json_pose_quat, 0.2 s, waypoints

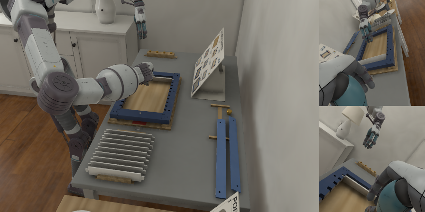R 474 5 910, 3 42 -91, -1 91 42, 12, tips 21 42 153, 29 74 154, 6 74 154. L 342 431 993, 1 0 -100, -46 89 0, 50, tips 22 -23 153, 29 -93 155, 6 -93 154. Base. Camera 757 -1329 1736, -13 80 -59, 99 16 0
{"right": {"position": [0.474, 0.005, 0.910], "rotation": [0.015, -0.003, 0.977, 0.213], "gripper": 0.012, "thumb": [0.021, 0.042, 0.153], "index": [0.029, 0.074, 0.154], "middle": [0.006, 0.074, 0.154]}, "left": {"position": [0.342, 0.431, 0.993], "rotation": [0.003, -0.237, 0.971, -0.001], "gripper": 0.050, "thumb": [0.022, -0.023, 0.153], "index": [0.029, -0.093, 0.155], "middle": [0.006, -0.093, 0.154]}, "base": [0.000, 0.000, 0.000]}

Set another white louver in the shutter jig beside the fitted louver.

{"right": {"position": [0.472, -0.060, 0.910], "rotation": [0.010, -0.003, 0.987, 0.160], "index": [0.030, 0.074, 0.154]}, "left": {"position": [0.342, 0.432, 0.992]}}
